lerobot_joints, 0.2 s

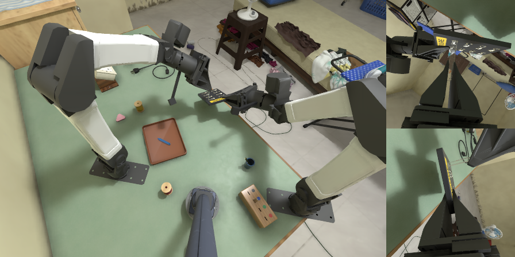R joints 25 7 142 -32 59 88, 372 -17 91, 47 79 -40, 39 22 89, 8. L joints 23 4 114 18 47 -4, 375 43 128, 20 -82 -53, 76 47 -44, 7. Camera -85 11 595, 51 10 -85, 19 -98 0
{"right_j1.pos": 24.8, "right_j2.pos": 7.3, "right_j3.pos": 142.4, "right_j4.pos": -31.8, "right_j5.pos": 59.0, "right_j6.pos": 87.6, "right_grip.pos": 10, "left_j1.pos": 23.0, "left_j2.pos": 4.4, "left_j3.pos": 114.3, "left_j4.pos": 17.8, "left_j5.pos": 47.0, "left_j6.pos": -4.2, "left_grip.pos": 9}

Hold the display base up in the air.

{"right_j1.pos": 24.8, "right_j2.pos": 7.4, "right_j3.pos": 142.4, "right_j4.pos": -31.8, "right_j5.pos": 59.0, "right_j6.pos": 87.6, "right_grip.pos": 0, "left_j1.pos": 23.0, "left_j2.pos": 4.4, "left_j3.pos": 114.2, "left_j4.pos": 17.8, "left_j5.pos": 46.8, "left_j6.pos": -4.2, "left_grip.pos": 32}
